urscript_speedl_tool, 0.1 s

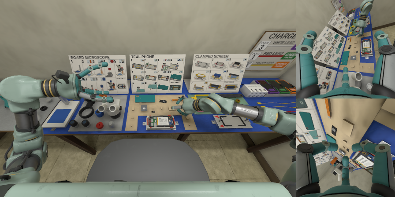R 180 524 382, -47 75 47, -33 34 -88, 35, tips 0 -28 133, 21 12 133, -21 12 133. L -169 268 302, 90 26 36, 38 -3 -92, 142, tips 0 82 147, 71 -41 147, -71 -41 147. Base. Head 0 49. Camera 599, 0 75 66, 100 0 0

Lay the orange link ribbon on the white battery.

speedl(in_tool([-0.005, -0.153, 0.123, -0.41, 0.90, 0.41]), a=5) # right
rq_move(204) # right
set_thumb([0.000, 0.027, 0.002]) # right
set_index([-0.024, -0.011, 0.003]) # right
set_middle([0.014, -0.008, 0.000]) # right
speedl(in_tool([0.000, -0.003, 0.004, 0.00, 0.00, 0.00]), a=5) # left
rq_move(0) # left
set_thumb([0.000, 0.000, 0.000]) # left
set_index([0.000, 0.000, 0.000]) # left
set_middle([0.000, 0.000, 0.000]) # left
set_base([0.000, 0.000, 0.00])
set_head([0.00, 0.00])
